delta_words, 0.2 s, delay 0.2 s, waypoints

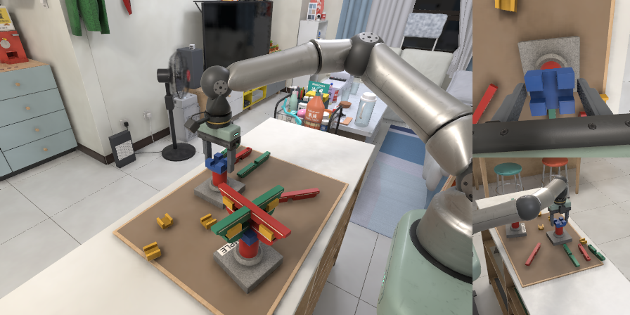R -42 400 615, 0 100 0, -81 0 59, 69. Camera 1283, 1 53 85, 100 -1 0

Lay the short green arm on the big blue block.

R up 25 away 4
